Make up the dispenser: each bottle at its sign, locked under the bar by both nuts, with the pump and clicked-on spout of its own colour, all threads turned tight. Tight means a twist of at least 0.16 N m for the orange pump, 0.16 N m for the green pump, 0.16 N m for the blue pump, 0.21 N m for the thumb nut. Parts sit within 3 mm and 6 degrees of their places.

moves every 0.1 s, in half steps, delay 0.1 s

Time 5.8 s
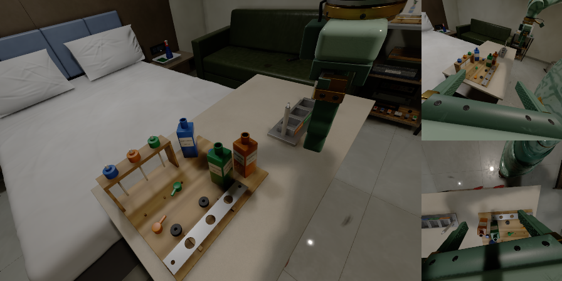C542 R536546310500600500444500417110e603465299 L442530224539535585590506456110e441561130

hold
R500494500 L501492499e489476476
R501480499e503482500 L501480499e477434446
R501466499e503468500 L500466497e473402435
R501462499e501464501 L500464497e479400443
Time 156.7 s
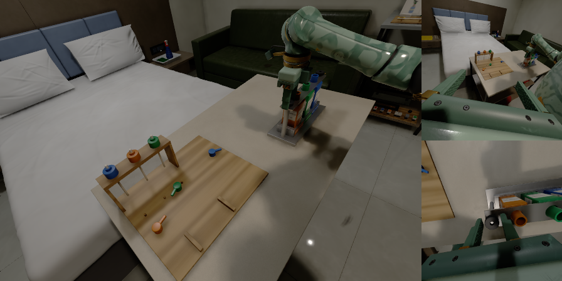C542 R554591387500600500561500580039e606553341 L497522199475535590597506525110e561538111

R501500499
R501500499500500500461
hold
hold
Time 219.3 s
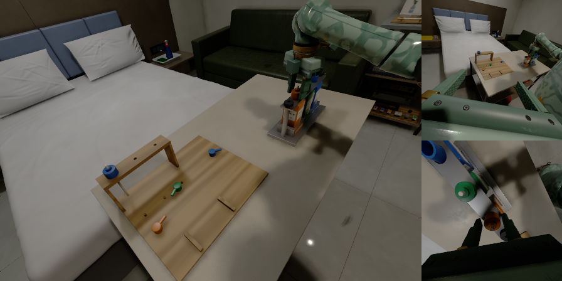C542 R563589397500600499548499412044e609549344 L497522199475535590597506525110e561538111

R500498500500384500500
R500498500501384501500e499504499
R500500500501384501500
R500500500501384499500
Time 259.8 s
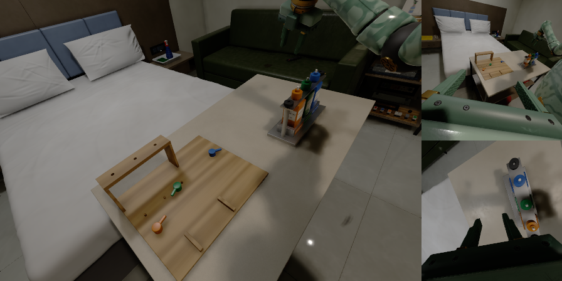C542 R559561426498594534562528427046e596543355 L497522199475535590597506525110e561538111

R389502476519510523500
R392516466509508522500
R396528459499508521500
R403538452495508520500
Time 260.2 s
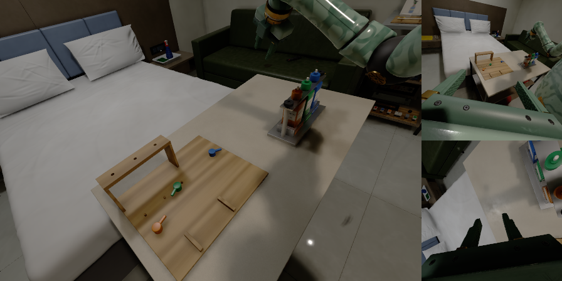C542 R535561421487587548551547428046e590548353 L497522199475535590597506525110e561538111

R411546446491508519500
R420556440488506516500e468530479
R425562437485506513500e465532476
R434568433476508508500
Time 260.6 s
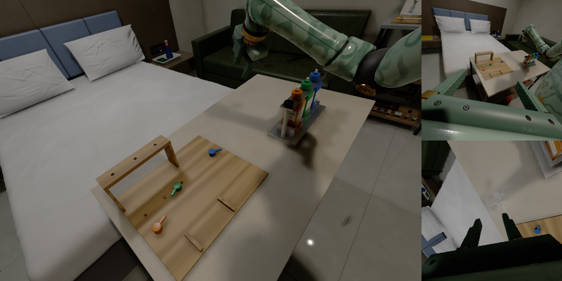C542 R516570411479587545540549423046e583553350 L497522199475535590597506525110e561538111

R439574430467510500500
R446576429464510494500
R452576428464510489500
R453576427467512486500
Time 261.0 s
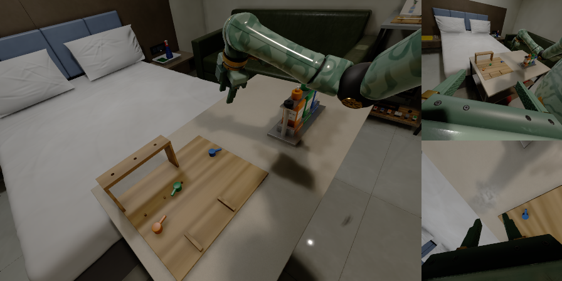C542 R503586396481594528534533412046e573557347 L497522199475535590597506525110e561538111

R453574430470512483500
R455572431472508483500e430506476
R459566438478506483500
R465552449487504488500
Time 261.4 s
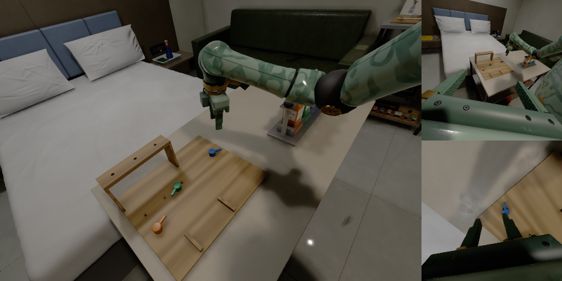C542 R492603380495600505528506404046e556558343 L497522199475535590597506525110e561538111

R476538464493502493500
R488520481
hold
R500498500
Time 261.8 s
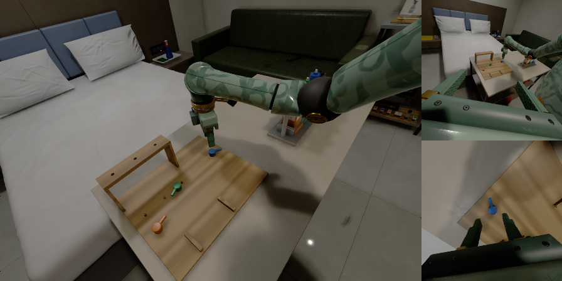C542 R487610373501600500527500404046e552558340 L497522199475535590597506525110e561538111

hold
R500502500
R503522500500498500500
R504544498500494500500
R506554497500494500500
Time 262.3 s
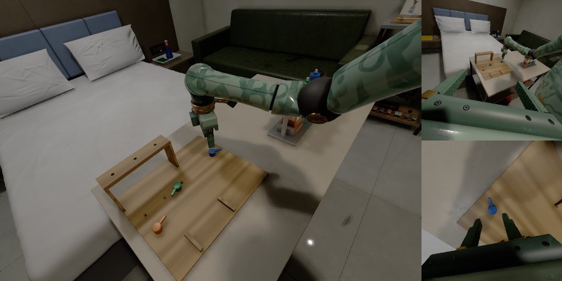C542 R487612373500600500528500404046e552559340 L497522199475535590597506525110e561538111

R504554498
R503548500
R500538500
R500520500
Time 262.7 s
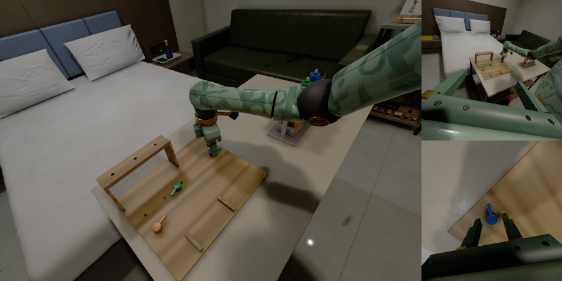C542 R488623373500600500530500405046e552559339 L497522199475535590597506525110e561538111

hold
hold
R500498500500498500460
R500500500500498500460
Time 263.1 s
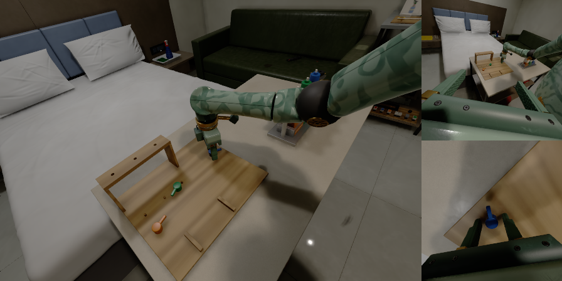C542 R488626373500600500530500405040e551559339 L497522199475535590597506525110e561538111

R500500500500500500475
hold
hold
hold
R501476501
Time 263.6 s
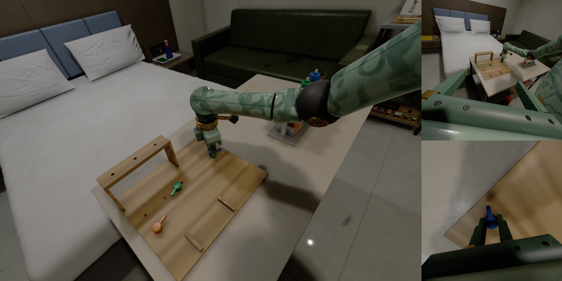C542 R488626373500600500531500405024e551559339 L497522199475535590597506525110e561538111

R504452501
R513428507500506500500
R523416513500510500500
R542412525500518500500
